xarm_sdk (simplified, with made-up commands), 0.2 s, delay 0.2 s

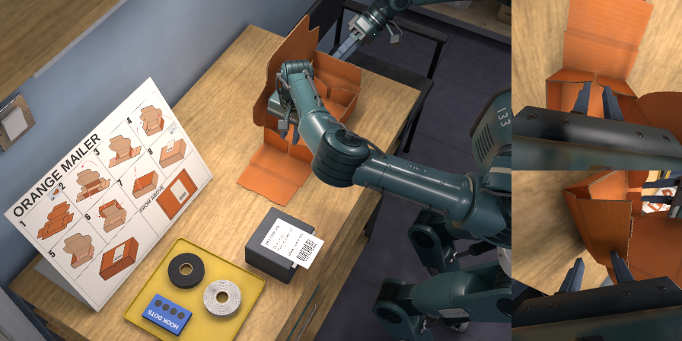R 546 -174 105, 38 65 -66, 0 71 70, 47. L 541 103 72, 2 0 -100, 100 -1 2, 22. Base. Camera 160 909 1143, 30 -51 -81, -86 -51 0
right.set_servo_cartesian([546.0, -173.8, 105.3, 133.4, 15.7, 163.6])
right.set_gripper_position(363)
left.set_servo_cartesian([540.8, 103.1, 72.2, 179.1, -0.3, 89.7])
left.set_gripper_position(173)
base.move(0.0, 0.0, 0.0)

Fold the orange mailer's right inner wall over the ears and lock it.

right.set_servo_cartesian([552.0, -138.2, 86.1, 130.6, 22.6, 155.1])
right.set_gripper_position(563)
left.set_servo_cartesian([540.6, 104.0, 63.1, 179.6, -0.3, 89.6])
left.set_gripper_position(180)
base.move(-0.2, 0.0, 0.0)
